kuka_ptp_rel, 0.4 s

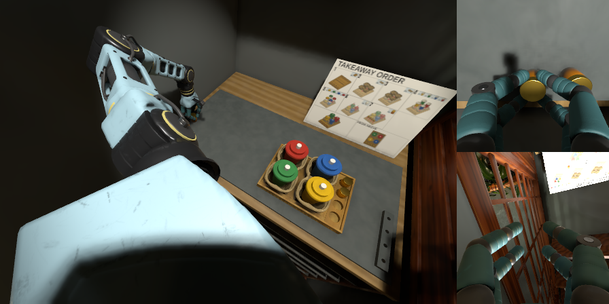R joints 5 12 -7 135 10 -55 -72, 553 -168 1179, 96 23 -15, -19 96 21, 25, tips 18 -21 131, 19 21 131, -19 20 131, -19 -21 131. L joints 33 99 -78 71 116 -53 -13, 251 683 897, -1 0 -100, -92 -40 0, 7, tips 19 12 130, 19 -12 130, -19 -13 130, -19 13 131. Torso joints 788. Base. Head 59 56. Camera 89 63 1476, 29 48 -83, 86 -52 0

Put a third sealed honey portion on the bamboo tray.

R: PTP_REL {A1 -0.05, A2 0.05, A3 0.09, A4 0.01, A5 0.11, A6 0.04, A7 -0.01}
R: GRIP(25.2)
L: PTP_REL {A1 0.16, A2 4.87, A3 3.56, A4 10.40, A5 -4.81, A6 -1.28, A7 8.41}
L: GRIP(0.0)
